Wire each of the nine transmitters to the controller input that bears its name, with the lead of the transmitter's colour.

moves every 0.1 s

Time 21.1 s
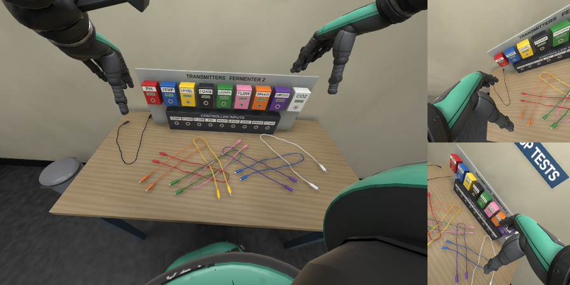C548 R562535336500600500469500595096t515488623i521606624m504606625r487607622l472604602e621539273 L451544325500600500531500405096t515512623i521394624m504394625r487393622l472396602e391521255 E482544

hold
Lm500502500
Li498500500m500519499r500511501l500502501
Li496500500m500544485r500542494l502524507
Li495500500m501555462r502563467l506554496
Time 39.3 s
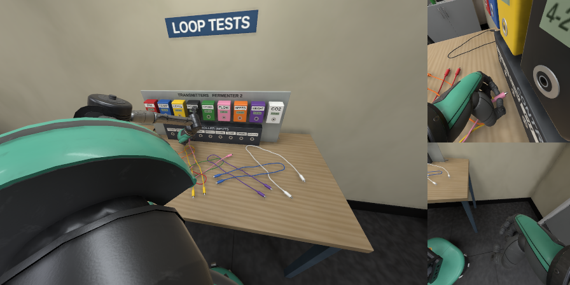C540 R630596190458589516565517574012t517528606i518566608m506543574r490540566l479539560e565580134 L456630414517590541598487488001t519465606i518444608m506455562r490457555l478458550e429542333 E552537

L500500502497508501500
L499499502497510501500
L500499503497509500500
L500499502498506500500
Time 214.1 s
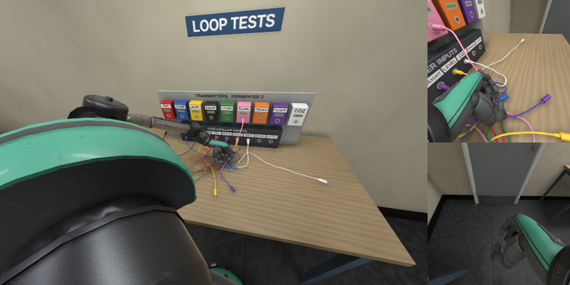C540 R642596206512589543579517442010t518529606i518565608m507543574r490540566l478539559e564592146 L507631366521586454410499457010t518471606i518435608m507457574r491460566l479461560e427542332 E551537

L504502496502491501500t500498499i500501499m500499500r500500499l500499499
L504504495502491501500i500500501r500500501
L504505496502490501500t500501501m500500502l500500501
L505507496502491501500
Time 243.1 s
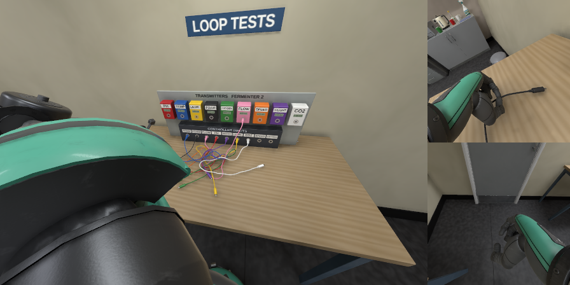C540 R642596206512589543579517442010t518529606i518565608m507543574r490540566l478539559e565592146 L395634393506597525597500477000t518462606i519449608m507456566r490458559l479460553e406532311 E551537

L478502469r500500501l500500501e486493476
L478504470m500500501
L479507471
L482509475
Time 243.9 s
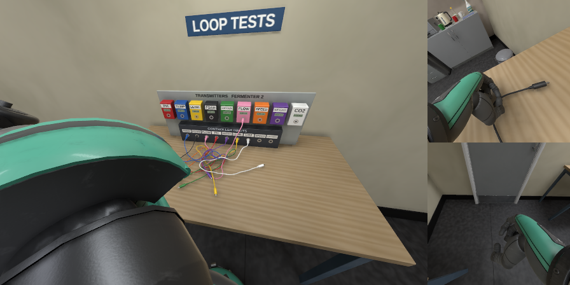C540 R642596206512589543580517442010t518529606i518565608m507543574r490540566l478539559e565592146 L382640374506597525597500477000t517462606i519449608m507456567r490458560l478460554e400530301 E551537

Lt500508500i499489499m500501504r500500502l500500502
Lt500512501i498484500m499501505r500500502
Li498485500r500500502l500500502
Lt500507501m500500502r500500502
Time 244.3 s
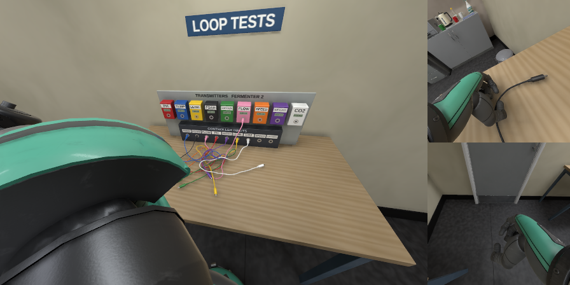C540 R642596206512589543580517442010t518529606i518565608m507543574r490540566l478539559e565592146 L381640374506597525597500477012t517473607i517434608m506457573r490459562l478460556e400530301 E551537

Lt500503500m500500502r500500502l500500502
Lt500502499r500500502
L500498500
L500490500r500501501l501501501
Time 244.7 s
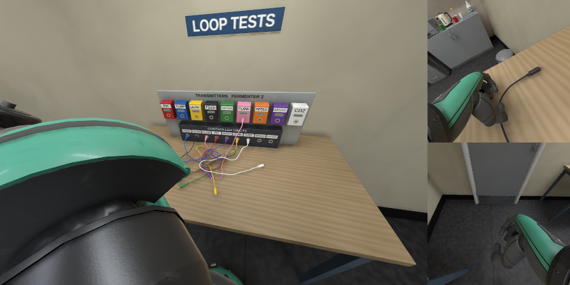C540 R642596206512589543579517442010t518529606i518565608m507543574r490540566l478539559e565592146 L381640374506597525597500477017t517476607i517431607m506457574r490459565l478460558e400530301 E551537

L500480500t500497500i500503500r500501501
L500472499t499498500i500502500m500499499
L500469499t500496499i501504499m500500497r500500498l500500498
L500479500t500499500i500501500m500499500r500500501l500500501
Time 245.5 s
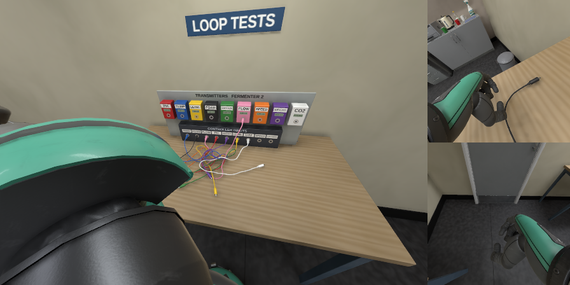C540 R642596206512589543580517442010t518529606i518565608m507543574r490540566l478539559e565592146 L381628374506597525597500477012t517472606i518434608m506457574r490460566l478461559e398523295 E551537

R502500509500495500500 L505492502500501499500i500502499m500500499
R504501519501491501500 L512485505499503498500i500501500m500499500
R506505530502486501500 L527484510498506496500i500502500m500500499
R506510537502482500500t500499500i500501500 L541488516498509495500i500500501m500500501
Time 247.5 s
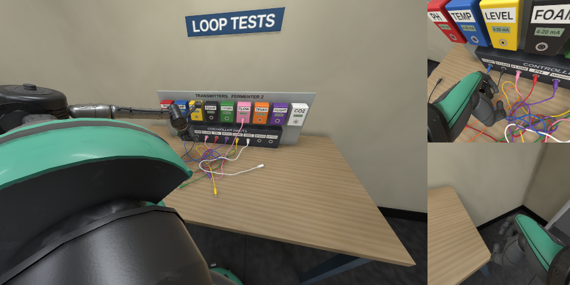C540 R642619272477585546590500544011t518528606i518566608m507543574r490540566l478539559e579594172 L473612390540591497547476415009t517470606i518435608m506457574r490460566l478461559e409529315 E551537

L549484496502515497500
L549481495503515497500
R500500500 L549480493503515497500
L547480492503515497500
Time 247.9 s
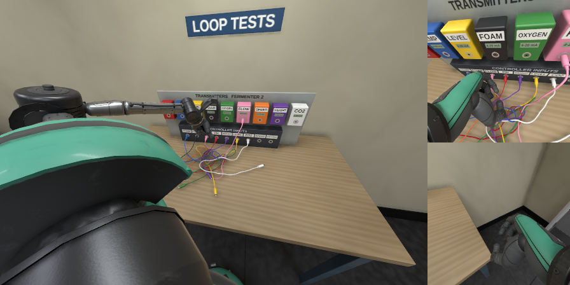C540 R642619272477585547590500544011t518528606i518566608m507543574r490540566l478539559e579594172 L494605388543590491526478406009t517470606i518435608m506457574r490460566l478461559e413532321 E551537

L541481492503513498500
L533483493503511498500
L525486494503508498500
L517490495502506499500
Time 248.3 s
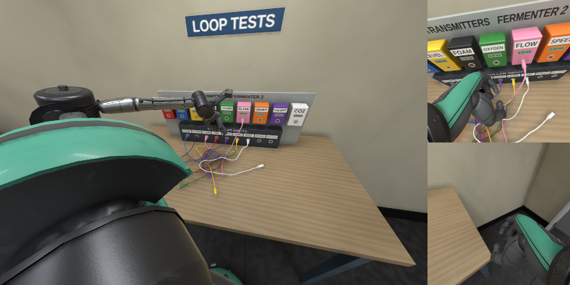C540 R642619272477585547590500544011t518528606i518566608m507543574r490540566l478539559e579594172 L509598385543589487510481402009t517470606i518435608m506457574r490460566l478461559e417533325 E551537

L509494497
hold
L500500500
hold
hold
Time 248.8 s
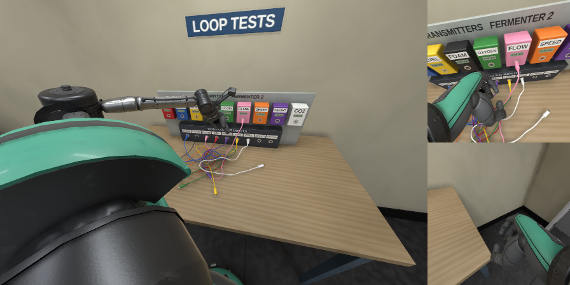C540 R642619272477585547590500544011t518528606i518566608m507543574r490540566l478539559e579594172 L511596384543589487507482402009t517470606i518435608m506457574r490460566l478461559e418534325 E551537

B500501506
B499503517
B498506531
B496508542
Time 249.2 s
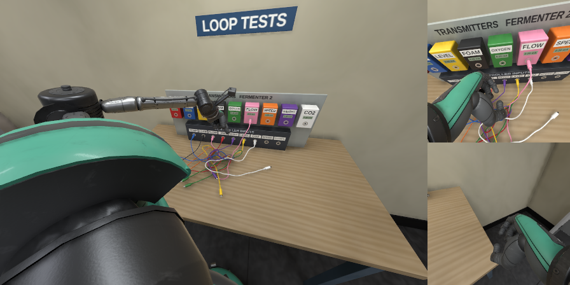C540 R642619272476585547590500544011t518528606i518566608m507543574r490540566l478539559e578594171 L511596384543589487507482402009t517470606i518435608m506457574r490460566l478461559e419534327 E551537

B495509553
B495511562
B494512570
B494513575
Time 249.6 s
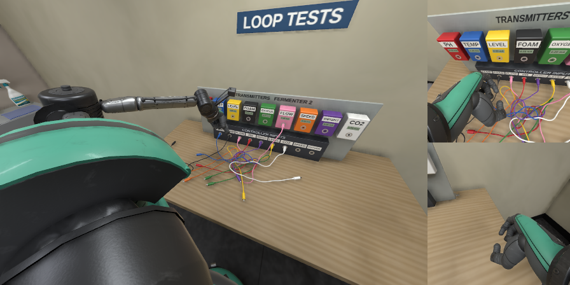C540 R642619272476585547590500544011t518528606i518566608m507543574r490540566l478539559e578594170 L511596384543589487507482402009t517470606i518435608m506457574r490460566l478461559e421534327 E551537

B493514579
B493515580
B493514579
B494513576
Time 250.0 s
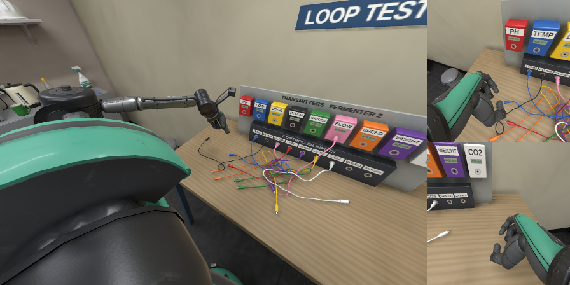C540 R642619272477585547590500544011t518528606i518566608m507543574r490540566l478539559e579594169 L511597384543589487507482402009t517470606i518435608m506457574r490460566l478461559e422534327 E551537

B494512572
B495512565
B495510556
B496508546
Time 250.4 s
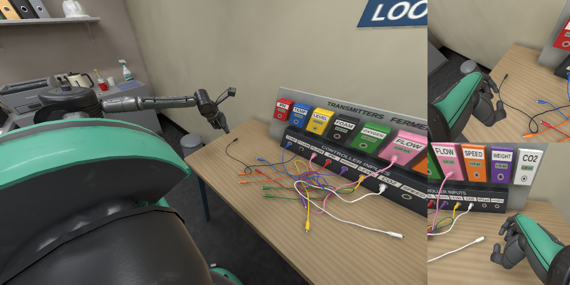C540 R642619272477585547590500544011t518528606i518566608m507543574r490540566l478539559e579594171 L511597384543589487507482402009t517470606i518435608m506457574r490460566l478461559e420534326 E551537

B497506534
B499504522
B500502510
B500501508
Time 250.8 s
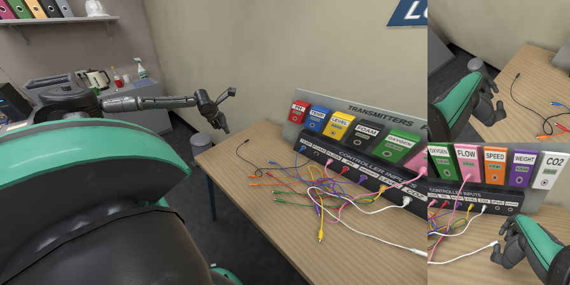C540 R642619272477585547590500544011t518528606i518566608m507543574r490540566l478539559e579594172 L511596384543589487507482402009t517470606i518435608m506457574r490460566l478461559e418534325 E551537

B501503516
B502506530
B503509542
B503511553
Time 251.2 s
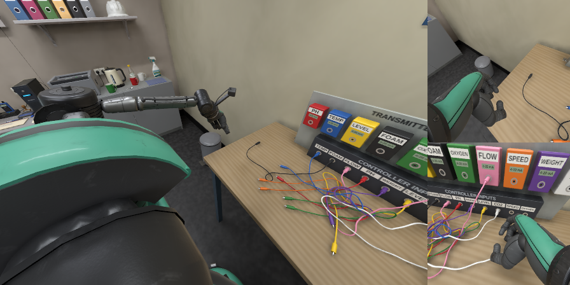C540 R642619272477585547590500544011t518528606i518566608m507543574r490540566l478539559e578594170 L511596384543589487507482402009t517470606i518435608m506457574r490460566l478461559e420534326 E551537

B503512562
B503513569
B504514575
B504515579
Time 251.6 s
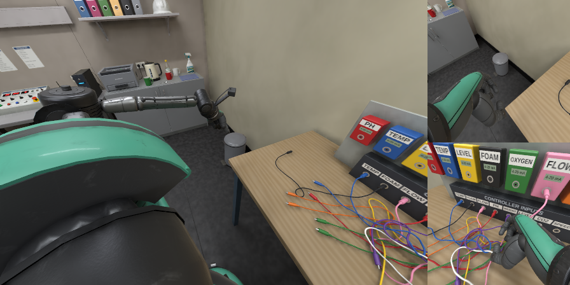C540 R642619272477585547590500544011t518528606i518566608m507543574r490540566l478539559e578594170 L511596384543589487507482402009t517470606i518435608m506457574r490460566l478461559e421534327 E551537

B504516580
B504516578
B504515575
B504513571
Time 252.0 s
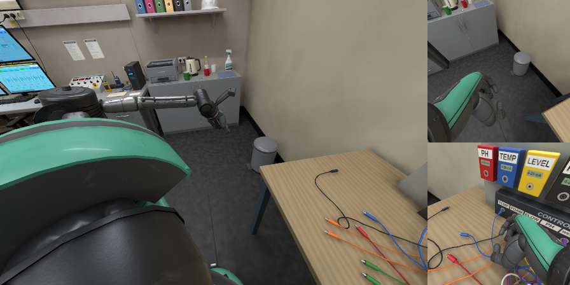C540 R642619272477585547590500544011t518528606i518566608m507543574r490540566l478539559e578594169 L511597384543589487507482402009t517470606i518435608m506457574r490460566l478461559e421534326 E551537

B503512564
B503511554
B502509543
B502506532
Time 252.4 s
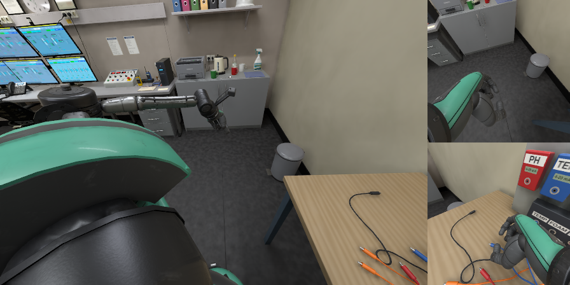C540 R642619272477585547590500544011t518528606i518566608m507543574r490540566l478539559e579594171 L511597384543589487507482402009t517470606i518435608m506457574r490460566l478461559e419534326 E551537

B501503519
hold
hold
hold
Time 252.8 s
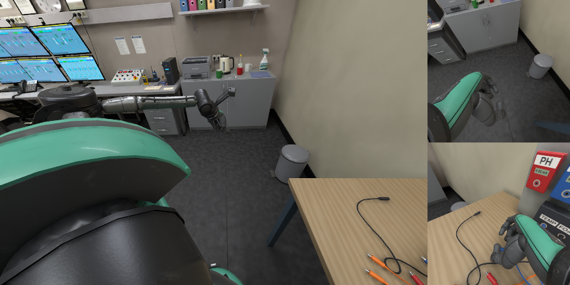C540 R642619272477585547590500544011t518528606i518566608m507543574r490540566l478539559e579594173 L511596384543589487507482402009t517470606i518435608m506457574r490460566l478461559e418534326 E551537

hold
hold
E497500
E483500
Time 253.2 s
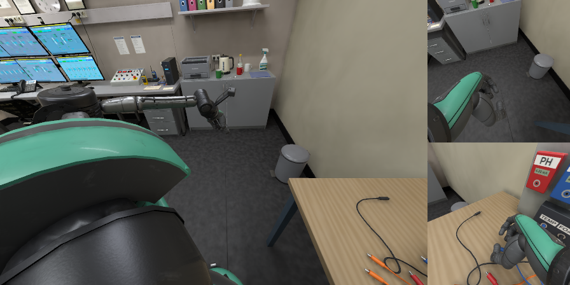C540 R642619273476585547589500545011t518528606i518566608m507543574r490540566l478539559e580594173 L510596384543589487507482402009t517470606i518435608m506457574r490460566l478461559e417534325 E551537

E459500
E428500
E397500
E371500
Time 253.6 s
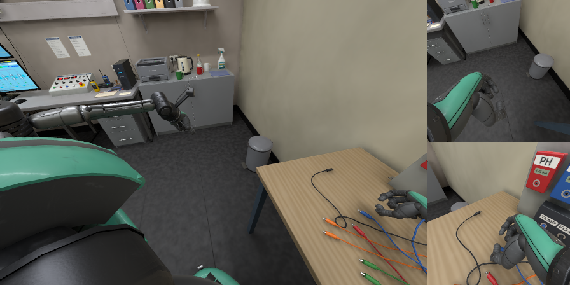C541 R622619313463585538572500570011t518528606i518566608m507543574r490540566l478539559e592593199 L463596379545589501537482409009t517470606i518435608m506457574r490460566l478461559e392533295 E534537

E351500
E338500
E333500
E336500
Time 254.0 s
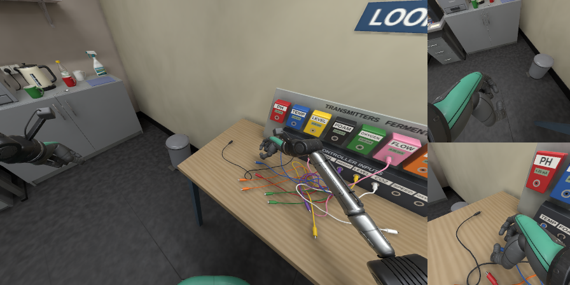C541 R542619369448585507513500599011t518528606i518566608m507543574r490540566l478539559e590593262 L376596323535589529585482451009t517470606i518435608m506457574r490460566l478461559e373533212 E495537

E348500
E367500
E393500
E425500
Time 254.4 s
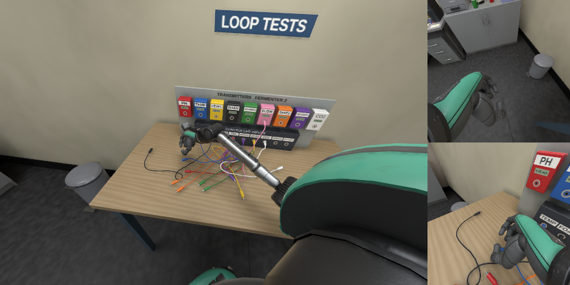C540 R461619370452585478459500591011t518528606i518566608m507543574r490540566l478539559e559593304 L345596243515589543598482503009t517470606i518435608m506457574r490460566l478461559e400533148 E463537

E457500
hold
hold
hold
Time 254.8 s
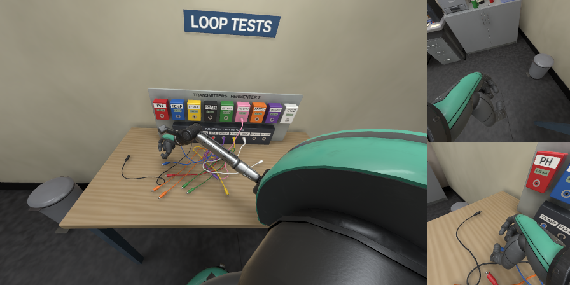C540 R447619365455585473450500586011t518528606i518566608m507543574r490540566l478539559e550593309 L344596226510589544597482514009t517470606i518435608m506457574r490460566l478461559e409533137 E457537

hold
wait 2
R503508503500501499500
R505517507
R505526508500501499500
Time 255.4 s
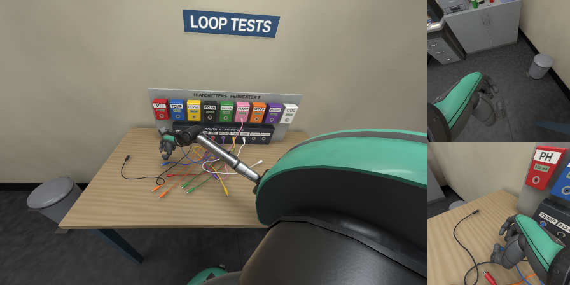C540 R448622366455585474450501587011t518528606i518566608m507543574r490540566l478539559e551594309 L344596226510589544597482514009t517470606i518435608m506457574r490460566l478461559e409533138 E457537

R504530507500501499500
R503528505
R502521502
R501511500
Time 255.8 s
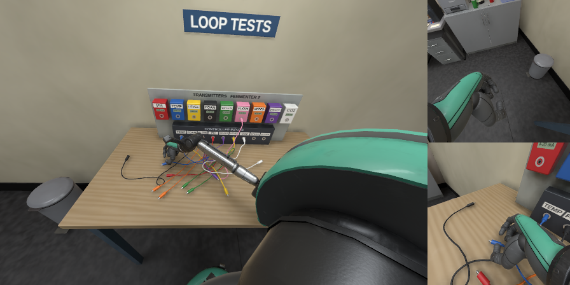C540 R449633368456586474451501587011t518528606i518566608m507543574r490540566l478539559e550595307 L344596226510589544597482514009t517470606i518435608m506457574r490460566l478461559e409533137 E457537

hold
hold
R498503500t500501500i500499500
R496506500500501500500
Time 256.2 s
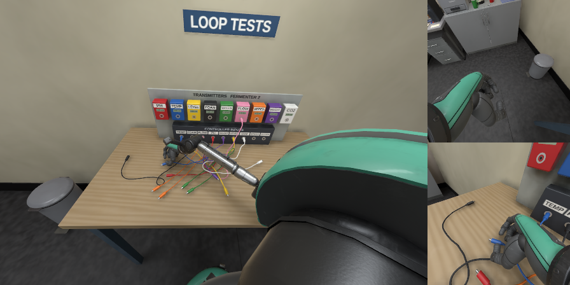C540 R449635368456586474451501587011t518528606i518565608m507543574r490540566l478539559e549595307 L344596226510589544597482514009t517470606i518435608m506457574r490460566l478461559e409533137 E457537

R495509500
R496511501
R498512501
R500511500
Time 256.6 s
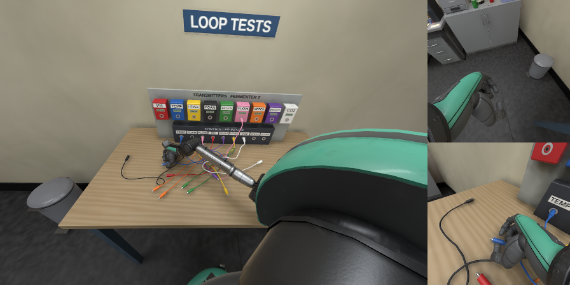C540 R447639368456586474451501587010t518529606i518565608m507543574r490540566l478539559e547596306 L344596226510589544597482514009t517470606i518435608m506457574r490460566l478461559e409533137 E457537

R501508500
R500505500
hold
hold
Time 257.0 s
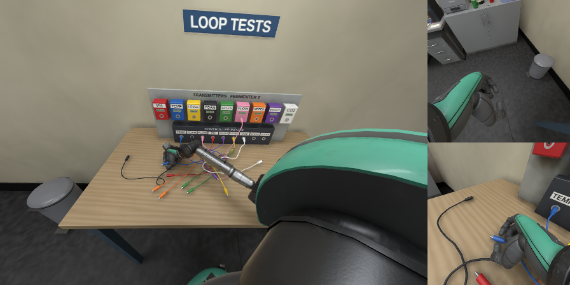C540 R447642368456586474452501587010t518529606i518565608m507543574r490540566l478539559e547596306 L344596226510589544597482514009t517470606i518435608m506457574r490460566l478461559e409533138 E457537

Rt499502500i500497500
Rt500505500i501495500
hold
Ri501495500
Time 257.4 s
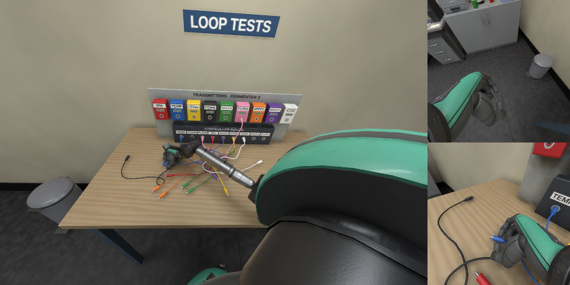C540 R447642368456586474452501587007t518531607i518561608m507543574r490540566l478539559e547596306 L344596226510589544597482514009t517470606i518435608m506457574r490460566l478461559e409533138 E457537

Rt499503500i500495500
Ri500495500
Rt499501498i500497498
Rt501509495i502490495m500500498r500501498l501500498
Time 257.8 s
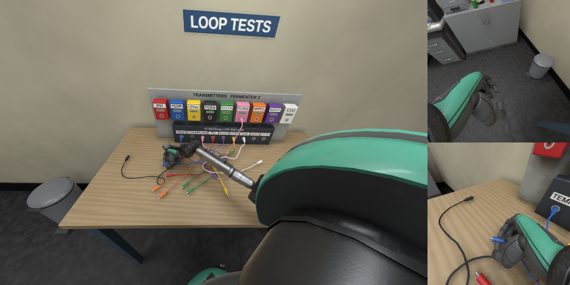C540 R447641368456586474452501587003t518533607i518557608m507543574r490540566l478539559e547596306 L344596226510589544597482514009t517470606i518435608m506457574r490460566l478461559e409533138 E457537

Rt501516491i503485490m500500497r500500497
Rm500500497l501501497
Rt501514493i502488493m500500497r500500497
Rt501513494m500500497r500500497l501500498
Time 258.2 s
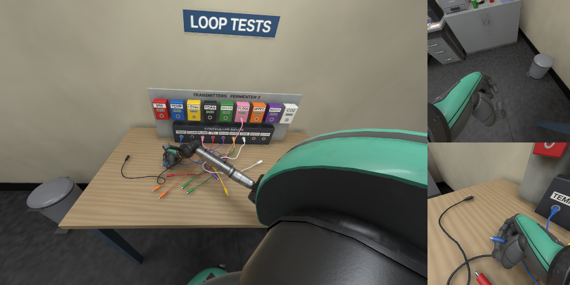C540 R447642368456586474452501587001t518534606i519556607m507543570r491540563l479540556e547596306 L344596226510589544597482514009t517470606i518435608m506457574r490460566l478461559e409533138 E457537

Rt500508496i501492496m500500497r500500497l500500498
Rt501510495i502490495m500500497r500500497l500500498
Rt501512494i502488494m500500497l500500498
R500499499t501511494i502489494m500500497r499501497l500501498
